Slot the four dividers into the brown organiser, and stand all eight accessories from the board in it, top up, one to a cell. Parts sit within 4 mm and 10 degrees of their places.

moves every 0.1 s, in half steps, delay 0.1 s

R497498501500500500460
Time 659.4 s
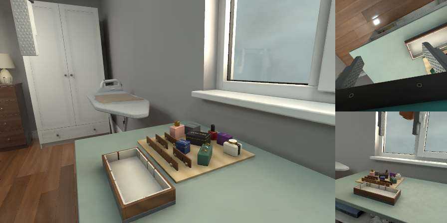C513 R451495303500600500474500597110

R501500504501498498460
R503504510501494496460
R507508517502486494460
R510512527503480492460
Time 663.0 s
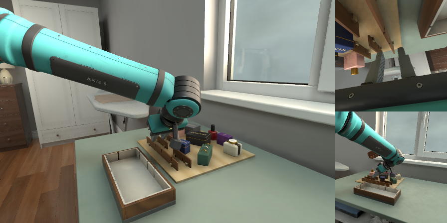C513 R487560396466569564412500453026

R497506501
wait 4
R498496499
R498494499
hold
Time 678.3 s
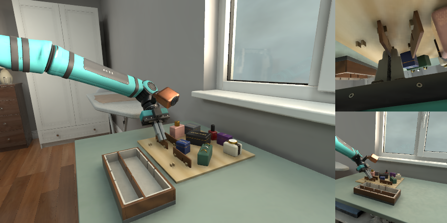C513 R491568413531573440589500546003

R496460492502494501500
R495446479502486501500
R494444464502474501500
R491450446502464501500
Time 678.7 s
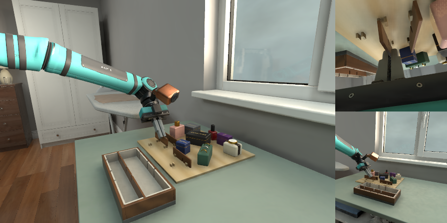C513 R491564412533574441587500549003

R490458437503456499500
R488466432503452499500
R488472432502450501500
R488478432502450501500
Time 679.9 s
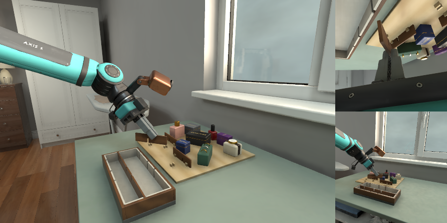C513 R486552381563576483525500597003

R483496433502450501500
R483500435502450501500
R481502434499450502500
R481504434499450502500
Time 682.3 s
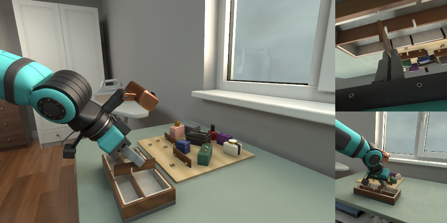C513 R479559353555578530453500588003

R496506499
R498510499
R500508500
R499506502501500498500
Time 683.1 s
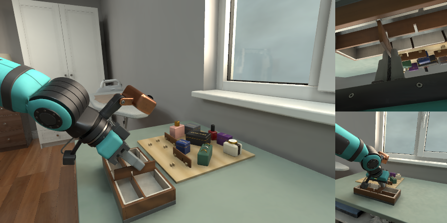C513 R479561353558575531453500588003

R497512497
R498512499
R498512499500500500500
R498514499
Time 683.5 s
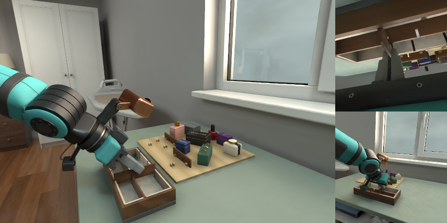C513 R479563353560573531453500589003

R498512499
R498512499
R498512499
R498512499
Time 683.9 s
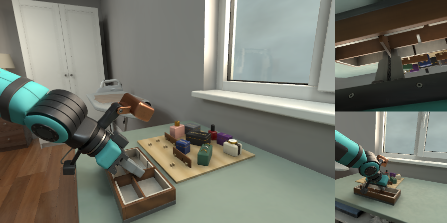C513 R479566353560574531453500588003

R498508499
R498504499
hold
hold
R498498499
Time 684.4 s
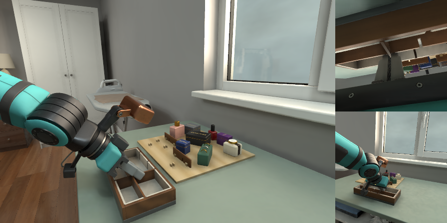C513 R479567353560573532453500588003

hold
hold
hold
R498498499500500500512
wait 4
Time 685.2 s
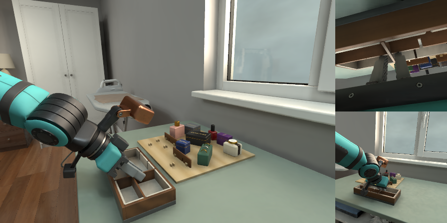C513 R479567353560574532453500588015

R498482499
R499464502
R500444511500504500500
R504432525501510498500
R507434547501518498500
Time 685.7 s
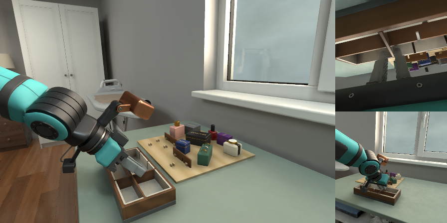C513 R479563353560574531454500589015

R511442565501526498500
R512454581501530498511
R514464586501534498500
R514470588501534496500
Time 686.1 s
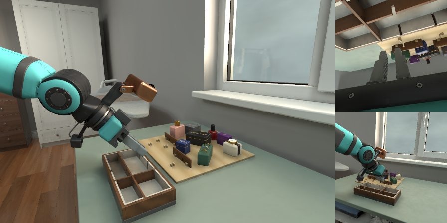C513 R480554362564573524465500594016

R515476590501536496500
R515480595501538496500
R516484599501540496500
R517488608501544496500
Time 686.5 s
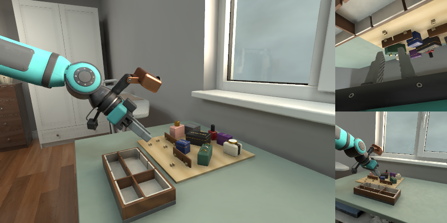C513 R482550377568573511484500599026

R518492617499546496500
R519496621499548496500
R518500623499550496500
R516506622499550496500
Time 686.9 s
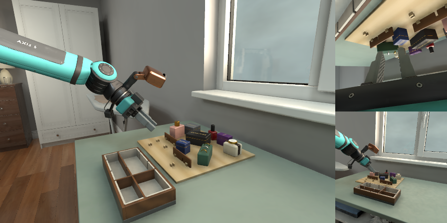C513 R485549396570571493510501600026

R516512622499550496500
R514520622499548496500
R513528619499548496500
R511538606499542497500
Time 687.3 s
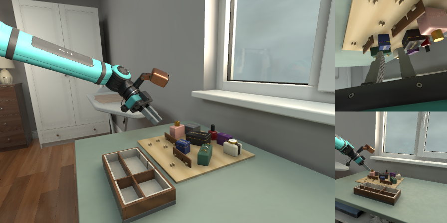C513 R488551416566570473537500593026

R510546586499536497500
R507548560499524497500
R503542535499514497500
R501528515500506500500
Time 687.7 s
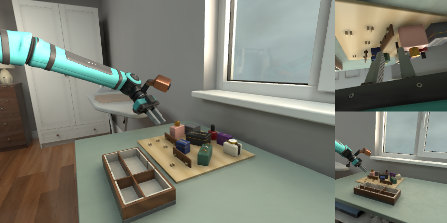C513 R489558432560568459557500582026

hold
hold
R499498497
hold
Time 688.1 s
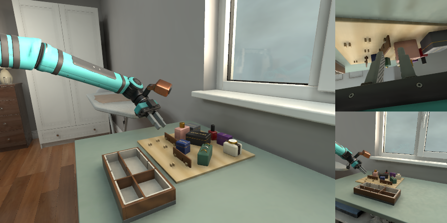C513 R489562435559568457559500581026

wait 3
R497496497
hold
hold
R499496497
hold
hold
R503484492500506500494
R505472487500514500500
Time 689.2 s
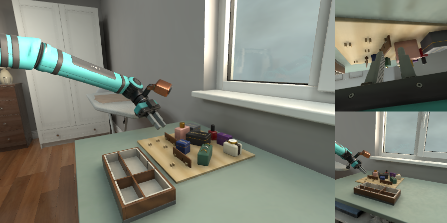C513 R489562434559568457559500581026

R511466481500524500500
R515468476500532500500
R518476472500540500500
R520484469500544500500
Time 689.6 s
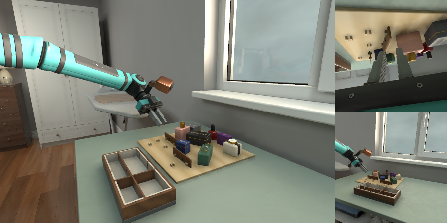C513 R491557432554569451567500574020

R517490470498544499500
R516496472498540499500
R512502477498532499500
R510506482500524500500
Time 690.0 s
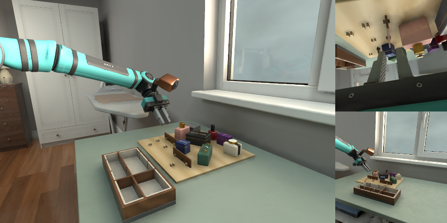C513 R494556428541568439583500556020

R506506489
hold
R499500496
hold
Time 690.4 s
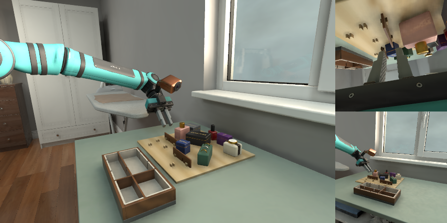C513 R496557426534568436588500547020

hold
R499510497
R497522497
R497530497
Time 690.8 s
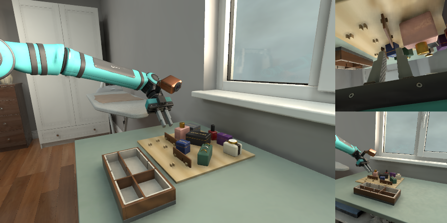C513 R496558426534568435588500547020

R497532497
R499528497
R499526497
R499522497
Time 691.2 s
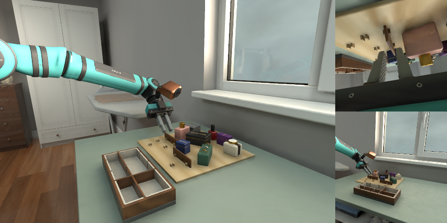C513 R496564425534568435588500547020

R499518497
R499514497
R499512497
hold
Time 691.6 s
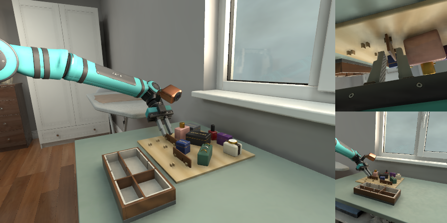C513 R496567425534568435588500547020

hold
hold
R500496500500502500480
hold
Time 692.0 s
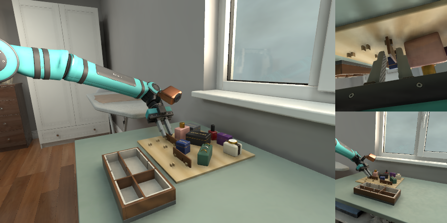C513 R496568425534568435588500547018

hold
R499498497
R499494497
R498480495500498500500
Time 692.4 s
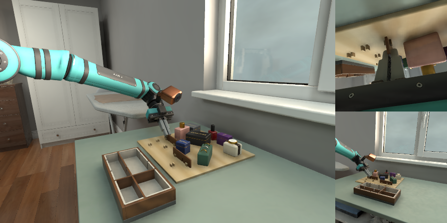C513 R496568425533568435589500546003

R496460492500496500500
R491438482500488500500
R486426467500480500500
R479426450503468499500
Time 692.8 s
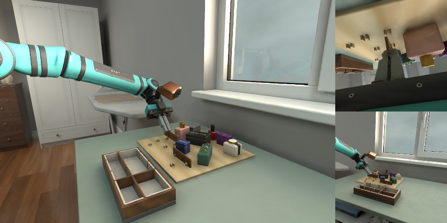C513 R495562424536568436587501549003

R474436436503460499500
R470448430502454501500
R468458427502452501500
R468466429502452501500
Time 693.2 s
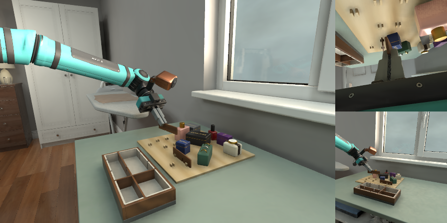C513 R492552414549569446574500567003

R468472429502452501500
R468476429502452501500
R468480429501452503500
R465484430501452503500
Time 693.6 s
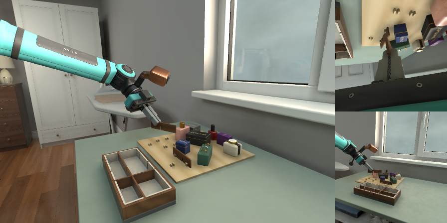C513 R487548403561569462553500585003

R466486429501454503500
R463490430502454501500
R463492430504452501500
R463494430504452501500
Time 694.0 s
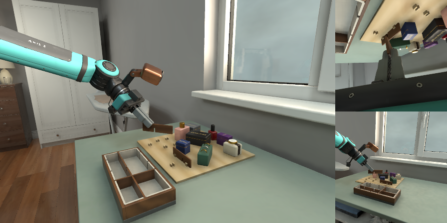C513 R482546391568570479528501596003

R463496430501452503500
R463500430501452503500
R463504432499454502500
R463506432501454503500
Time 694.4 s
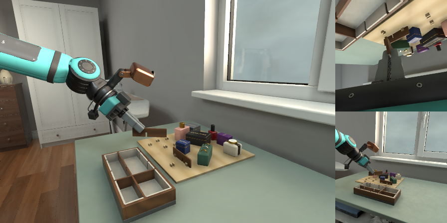C513 R476546380570572499501500600003

R462508434499454502500
R464512434499456502500
R463518436499458502500
R466526441499460502500
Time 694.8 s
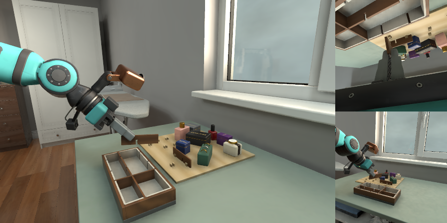C513 R470548369567572517475500597003

R467532448499462502500
R474538459500470500500
R482540472500478500500
R489532483
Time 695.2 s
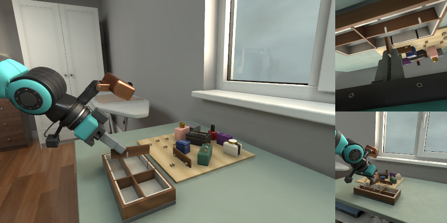C513 R466554360562573530457500590003

hold
hold
hold
hold
hold
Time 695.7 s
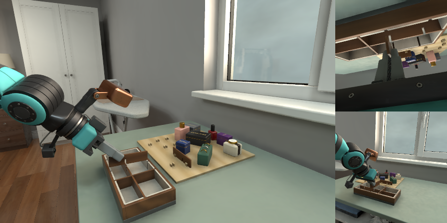C513 R465557359561573532454500589003

hold
R499498502
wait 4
R497500501
R497504501
R497508501
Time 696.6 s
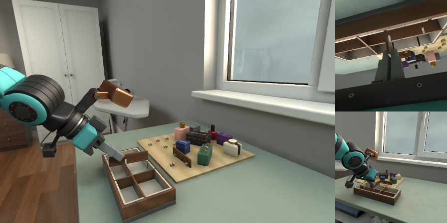C513 R465558359561573532454500589003

R498510499
R500510500
R502506501
R501504503501498496500
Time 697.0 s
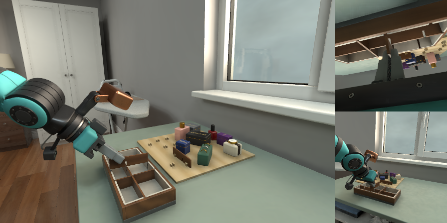C513 R465560359561573532454500589003

R499504502503498492500
R496506499506500489500
R496510499506500489500
R496512499
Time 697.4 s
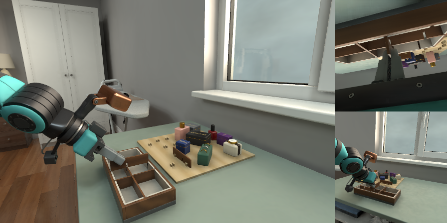C513 R465561360563570534453500588003

R498514499
R496514499
R496514499
R498512499
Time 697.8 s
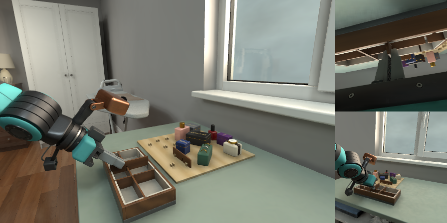C513 R465563359565568535453500588003

R498512499
R498512499
R498512499
R498512499
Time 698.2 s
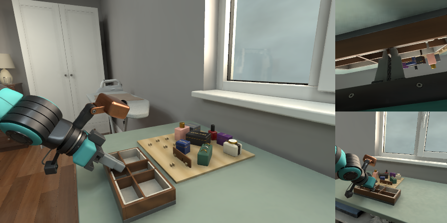C513 R465566359565568535453500588003

R498510499
hold
hold
hold
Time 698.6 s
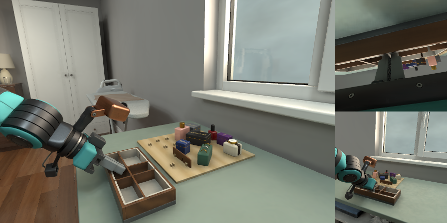C513 R465567359565568535453500588003

R498498499
hold
hold
hold
R498498499500500500512
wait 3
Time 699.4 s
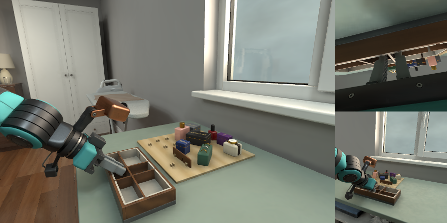C513 R465567359565568535453500588015

R498494499
R500478500
R501458503498498499500
R509436510498490499500
R518426515498478499500
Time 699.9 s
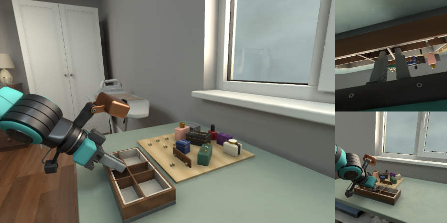C513 R465564360564568535453500588015

R530428523499466502500
R537436528499458502511
R542448532499454502500
R542458532499452502500
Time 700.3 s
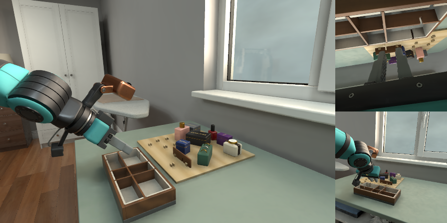C513 R470553363557569545437501578026

R542468532499452502500
R542474532499452502500
R540478531499452502500
R540482531499452502500
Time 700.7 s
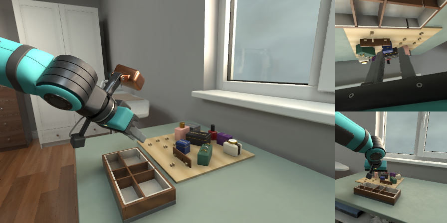C513 R477548369542570558418501558026

R541486529499452502500
R541490529500452500500
R541494529500452500500
R539496529500452500500
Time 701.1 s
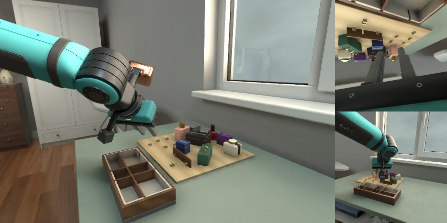C513 R484546374524571566406500533026

R539498527499452502500
R539502527497452501500
R539506527497452501500
R539508527497452501500
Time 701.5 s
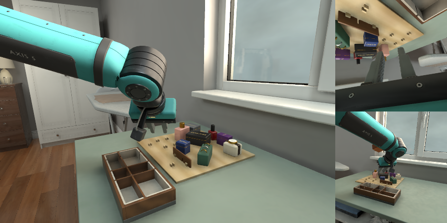C513 R491546379505572569400500507026

R539512527497452501500
R540518525498450499500
R540526525498452499500
R537532522500454500500
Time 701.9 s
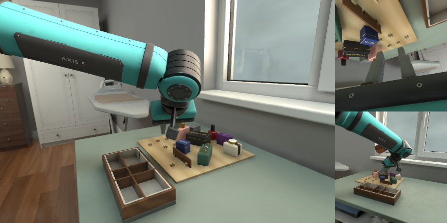C513 R498548383486573567402500479026

R533542520500458500500
R528548516500464500500
R519550513498476499500
R510544508498486499500
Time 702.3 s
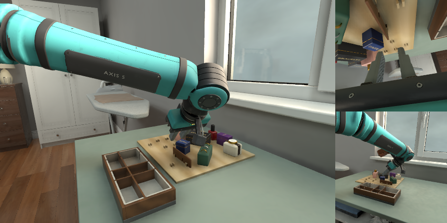C513 R503556386471573561410500457026

R503528503
hold
hold
hold
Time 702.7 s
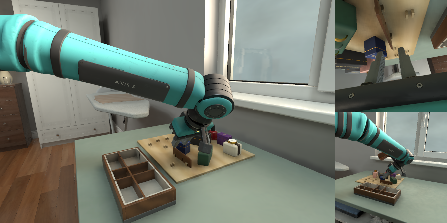C513 R504561387468574560412500453026

R498498499
R501508496
R503518492
R503524492
R499526496
R498524499
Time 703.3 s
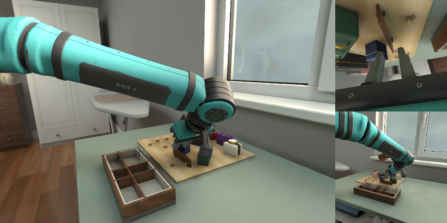C513 R505563386468574560412500453026

R497522501
R497518501
R498512499
R498506499
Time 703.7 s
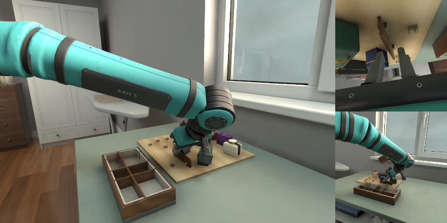C513 R505567386468574560412500453026

hold
hold
R498498499501500503474
hold
